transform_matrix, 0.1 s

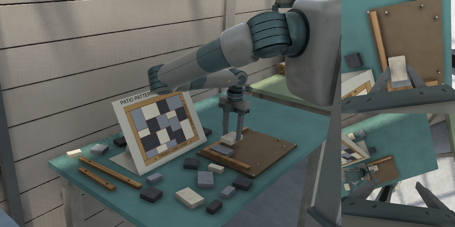R 499 -158 1358, 0 0 -100, 0 -100 0, 128. L 450 101 953, 0 0 -100, -90 -43 0, 57. Base. Camera -786 847 1628, 87 -32 -38, -35 -94 1
right matrix: 1.000 0.000 -0.003 0.499 0.000 -1.000 -0.001 -0.158 -0.003 0.001 -1.000 1.358; gripper: 0.128
left matrix: 0.431 -0.902 0.002 0.450 -0.902 -0.431 -0.001 0.101 0.001 -0.002 -1.000 0.953; gripper: 0.057
base: 0.000 0.000 0.000

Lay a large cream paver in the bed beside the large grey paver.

right matrix: 1.000 0.000 -0.003 0.498 0.000 -1.000 -0.001 -0.158 -0.003 0.001 -1.000 1.358
left matrix: 0.447 -0.894 0.006 0.453 -0.894 -0.447 0.001 0.091 0.002 -0.006 -1.000 0.947; gripper: 0.047
